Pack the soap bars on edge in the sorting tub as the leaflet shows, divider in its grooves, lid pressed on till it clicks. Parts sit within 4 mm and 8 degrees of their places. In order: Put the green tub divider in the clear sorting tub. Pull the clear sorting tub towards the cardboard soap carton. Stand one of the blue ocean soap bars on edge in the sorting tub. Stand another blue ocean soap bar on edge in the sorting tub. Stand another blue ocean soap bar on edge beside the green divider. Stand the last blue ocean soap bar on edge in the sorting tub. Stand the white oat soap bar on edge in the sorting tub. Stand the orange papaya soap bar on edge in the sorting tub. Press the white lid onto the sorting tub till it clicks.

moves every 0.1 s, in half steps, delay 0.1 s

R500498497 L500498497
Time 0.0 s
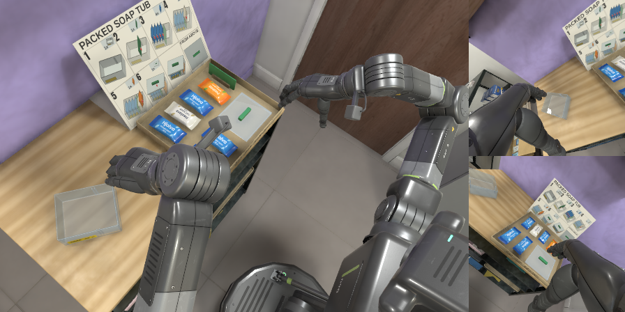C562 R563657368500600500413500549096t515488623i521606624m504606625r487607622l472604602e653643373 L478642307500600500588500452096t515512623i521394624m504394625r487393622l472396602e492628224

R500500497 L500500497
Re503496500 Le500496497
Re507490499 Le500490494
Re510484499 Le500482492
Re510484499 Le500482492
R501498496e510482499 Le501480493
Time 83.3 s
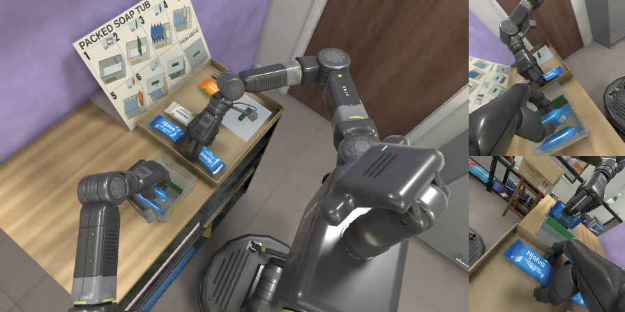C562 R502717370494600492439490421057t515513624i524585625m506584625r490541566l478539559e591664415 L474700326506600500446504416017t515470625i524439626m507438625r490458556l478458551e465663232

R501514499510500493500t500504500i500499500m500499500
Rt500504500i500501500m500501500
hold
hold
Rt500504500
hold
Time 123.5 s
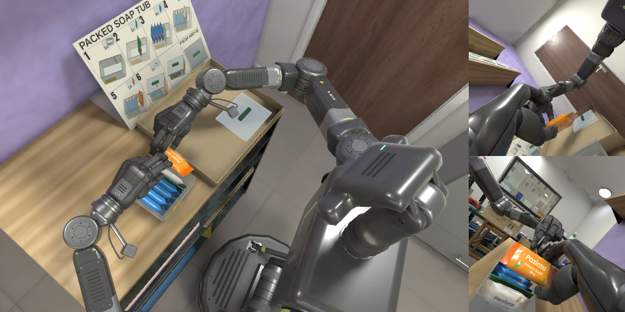C562 R477687349466582454451442434047t515516624i524578625m507578625r490542556l478542551e576672411 L478680332549555568467584456031t515477624i523431626m506431625r490460566l479461560e475691223

L518518522500504503500
L521524528500506503500t500497500i500504500m500503500
L519524526t500495500i500506500m500505500
L515516519501504501500i500506500
L509508508t500496500i500506500m500505500
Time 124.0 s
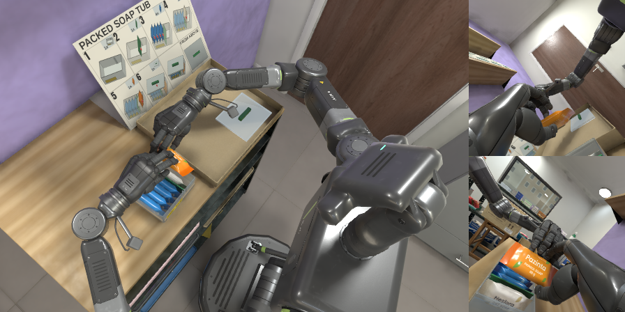C562 R477688349466582454451442434047t515516624i524578625m507578625r490542556l478542551e576672411 L481684337551555566465583457026t515474624i523434626m506433625r490460566l479461560e476693229

Lt500496500i500506500m500505500
Lt500501500i500502499m500505500
R501496499 Lt500499500i500503499m500501500
Lt501492498i500505498m500502498r500500499l500499499
Lt502484496i499507498m500505497r500500497l500500497
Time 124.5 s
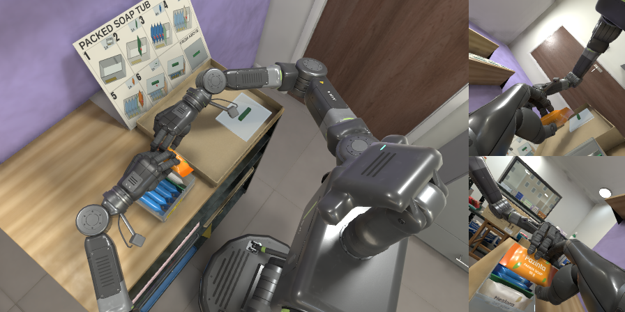C562 R477688349466582454451442434047t514516624i524577625m507577625r490542556l478542551e576672411 L482686338551555566464583458020t515473625i524439625m506438626r490460566l479461560e476694230

Rt503518497r500501500 Lt502481494i499509497m500507496l501500497
Lm500507497r500500497l501500497
Li498510497m500508497r500500497l501499497
Rt501509499i500496499m500496499 L501496499r500500497
R501494499t499500500i499500500m500500501r500499500 L501494499t502483495r500500497l500500498
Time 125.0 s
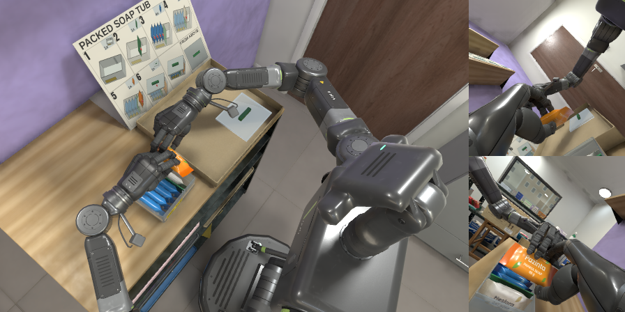C562 R477687349466582454451442434047t515515624i524577625m507577625r490543556l478542551e576672411 L482686338551555566464583458017t515470624i524439625m507438625r490460562l479461556e476694230

R501490499t499499500i500501500m500501500 L501490499r500500497l500500498
R501488496t500499500i500502500m500502500 L501490499
R501490496t500499500i500502500m500502500 L503488497
R501490496t500498500i500503500m500503500 L501490496r500499498l500499498
R504486501t501501500i500494500m499494500r500498510l501497509 L498494493
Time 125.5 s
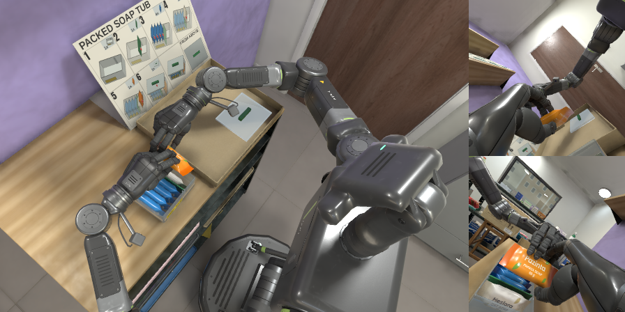C562 R477686349466582454451442435051t514513625i524579625m507580625r490542556l478542551e576671412 L482684339551555566464583458017t515471624i523439626m507438625r490460559l479460553e476694230

R509478508501502499500i500489500m499488500 L493502488499500501500
R520476519501506496500t501508499i500497499m500497499r500499508l500498507 L490508485494498503500r499499499l500499499
R532476530501514493500t500515498i499497499m500499498r499501499l500501499e547470514 L490512485486496506500
R542486540501524490500t501520497i499495499m500496498r500500497l501500497e566462515 L497508494476496511500
R548498545504532487500t501516497m500493498r500500497l501501497 L507504507468494514500t503483495r500498499
